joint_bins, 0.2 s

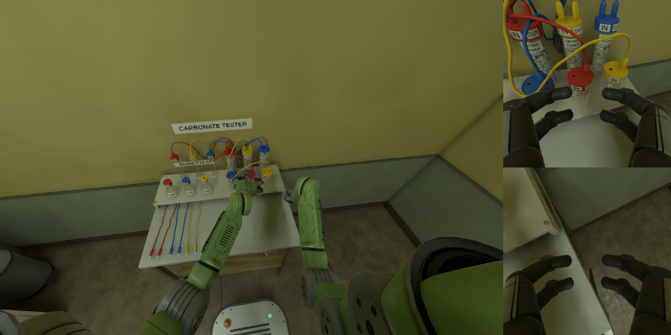R joints 10 -1 18 92 140 106 -110, 546 -310 98, 35 -17 -92, -43 -90 0, 39, tips 19 -27 130, 18 27 131, -18 27 131, -18 -28 131. L joints -31 -14 54 58 150 50 -82, 632 -74 184, 81 -25 -54, -29 -96 1, 38, tips 18 27 130, 18 -28 130, -18 -28 131, -18 27 131. Torso joints 751. Base. Camera 112 -12 838, 68 -9 -73, -13 -99 0

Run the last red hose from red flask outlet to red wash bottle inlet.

106 122 133 128 120 148 123 78 128 128 128 128 128 128 128 128 128 128 128 128 139 115 144 128 128 174 105 76 128 128 128 128 128 128 128 128 128 128 128 128 128 128 128 128
